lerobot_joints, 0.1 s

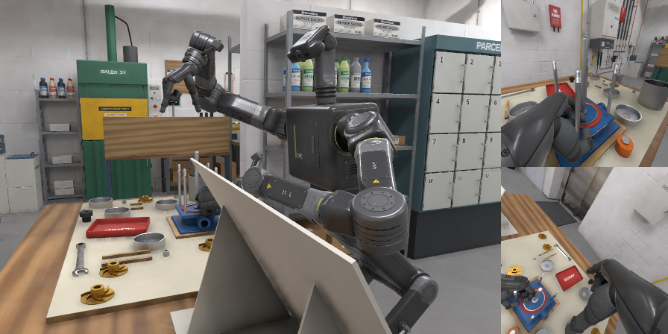R joints 117 34 -69 99 89 -92 50, 467 -75 344, -4 7 -100, 94 34 -1, 72, tips 15 -12 123, 16 105 124, 6 44 76, -10 40 69, -22 38 65. L joints 54 53 -67 129 42 -34 72, 402 16 63, -6 -70 -71, -91 32 -24, 4, tips 18 -32 106, 19 -57 108, 7 -44 68, -10 -41 60, -22 -40 55. Torso joints 243. Base. Camera 647 971 343, -35 -92 -16, -93 36 1
{"right_j1.pos": 116.7, "right_j2.pos": 33.6, "right_j3.pos": -69.4, "right_j4.pos": 99.1, "right_j5.pos": 88.9, "right_j6.pos": -91.7, "right_j7.pos": 50.0, "right_grip.pos": 75, "right_thumb_x.pos": 15.2, "right_thumb_y.pos": -12.2, "right_thumb_z.pos": 123.0, "right_index_x.pos": 15.7, "right_index_y.pos": 105.0, "right_index_z.pos": 124.0, "right_middle_x.pos": 6.0, "right_middle_y.pos": 44.2, "right_middle_z.pos": 76.2, "right_ring_x.pos": -10.5, "right_ring_y.pos": 39.7, "right_ring_z.pos": 69.3, "right_little_x.pos": -21.6, "right_little_y.pos": 38.3, "right_little_z.pos": 64.9, "left_j1.pos": 53.9, "left_j2.pos": 52.5, "left_j3.pos": -67.1, "left_j4.pos": 128.7, "left_j5.pos": 41.8, "left_j6.pos": -33.8, "left_j7.pos": 71.6, "left_grip.pos": 4, "left_thumb_x.pos": 18.4, "left_thumb_y.pos": -32.1, "left_thumb_z.pos": 106.0, "left_index_x.pos": 19.0, "left_index_y.pos": -57.5, "left_index_z.pos": 108.5, "left_middle_x.pos": 6.6, "left_middle_y.pos": -44.0, "left_middle_z.pos": 67.8, "left_ring_x.pos": -10.1, "left_ring_y.pos": -41.1, "left_ring_z.pos": 60.2, "left_little_x.pos": -21.6, "left_little_y.pos": -40.5, "left_little_z.pos": 55.0, "t1.pos": 242.7, "forward.pos": 0.0, "left.pos": 0.0, "turn_left.pos": 0.0}

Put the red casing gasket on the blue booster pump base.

{"right_j1.pos": 116.7, "right_j2.pos": 33.6, "right_j3.pos": -69.4, "right_j4.pos": 99.0, "right_j5.pos": 88.9, "right_j6.pos": -91.7, "right_j7.pos": 50.0, "right_grip.pos": 74, "right_thumb_x.pos": 14.9, "right_thumb_y.pos": -12.0, "right_thumb_z.pos": 123.1, "right_index_x.pos": 15.7, "right_index_y.pos": 105.7, "right_index_z.pos": 124.2, "right_middle_x.pos": 6.2, "right_middle_y.pos": 43.9, "right_middle_z.pos": 75.0, "right_ring_x.pos": -10.5, "right_ring_y.pos": 40.7, "right_ring_z.pos": 66.3, "right_little_x.pos": -20.4, "right_little_y.pos": 38.5, "right_little_z.pos": 62.7, "left_j1.pos": 53.8, "left_j2.pos": 52.5, "left_j3.pos": -67.0, "left_j4.pos": 128.6, "left_j5.pos": 41.6, "left_j6.pos": -33.7, "left_j7.pos": 71.6, "left_grip.pos": 5, "left_thumb_x.pos": 18.3, "left_thumb_y.pos": -31.4, "left_thumb_z.pos": 106.0, "left_index_x.pos": 19.0, "left_index_y.pos": -57.6, "left_index_z.pos": 108.5, "left_middle_x.pos": 6.6, "left_middle_y.pos": -44.0, "left_middle_z.pos": 67.9, "left_ring_x.pos": -10.1, "left_ring_y.pos": -41.6, "left_ring_z.pos": 59.6, "left_little_x.pos": -21.2, "left_little_y.pos": -40.5, "left_little_z.pos": 55.1, "t1.pos": 242.7, "forward.pos": 0.1, "left.pos": 0.2, "turn_left.pos": 0.0}
